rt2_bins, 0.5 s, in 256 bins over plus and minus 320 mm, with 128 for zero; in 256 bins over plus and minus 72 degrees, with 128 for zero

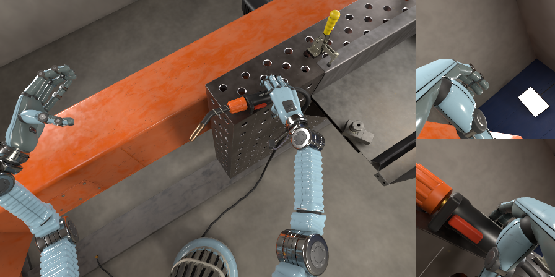R 797 -138 5, 30 17 -94, 82 45 34, 104, tips 16 29 126, 25 149 127, 6 149 127, -11 149 123, -28 153 106. L 528 341 317, 42 -91 -1, -91 -42 -8, 108, tips 16 -23 126, 25 -155 127, 7 -155 127, -11 -156 122, -28 -156 103. Camera 337 -86 790, 32 15 -94, 25 -97 -7

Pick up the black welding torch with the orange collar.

0 128 129 128 128 128 128 21 128 129 128 128 127 128 128 127 128 128 127 128 128 127 128 128 128 128 128 128 128 0 128 128 128 128 128 128 128 128 128 128 128 128 128 128 128
